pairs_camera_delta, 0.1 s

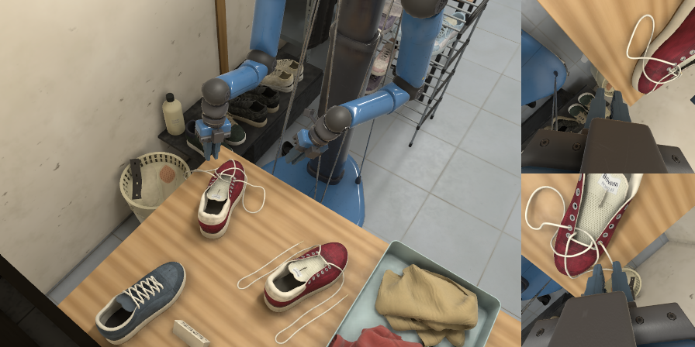R -152 -58 1386, -13 75 65, -89 20 -41, 15. L 99 -46 1436, -55 48 68, -83 -19 -53, 13. Base. Camera 2039, 2 -59 -81

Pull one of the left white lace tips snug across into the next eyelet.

R: position x=-23 y=-9 z=+5 rotation rx=+0.8 ry=+14.1 rz=+11.9 | L: position x=+0 y=+0 z=+0 | base forward=+0 left=+0 turn_left=+0.0
